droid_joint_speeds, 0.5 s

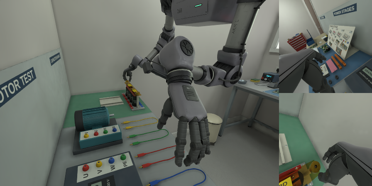R joints -46 45 93 -11 -41 103, 200 -594 136, 0 0 -100, 51 -86 0, 38, tips 15 20 125, 23 73 125, 5 73 125, -11 40 66, -27 38 59. L joints -12 -7 117 -42 -88 81, 356 348 275, 20 -1 -98, -9 -100 -1, 96, tips 15 12 123, 26 -105 124, 5 -106 125, -16 -106 122, -40 -102 103. Torso joints 752. Base. Camera 516 551 499, -33 -86 -39, -94 35 2

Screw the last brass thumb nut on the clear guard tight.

[0.29, -0.18, 0.04, 0.09, -0.22, -0.37, 0.61, 0.003, 0.003, -0.001, 0.000, 0.000, 0.000, 0.000, 0.000, 0.000, 0.000, 0.000, 0.000, 0.000, 0.000, 0.000, 0.00, -0.01, 0.00, -0.01, 0.00, 0.00, 0.00, 0.000, 0.000, 0.000, 0.000, 0.000, 0.000, 0.000, 0.000, 0.000, 0.000, 0.000, 0.000, 0.000, 0.000, 0.000, 0.000, 0.000, 0.000, 0.000]
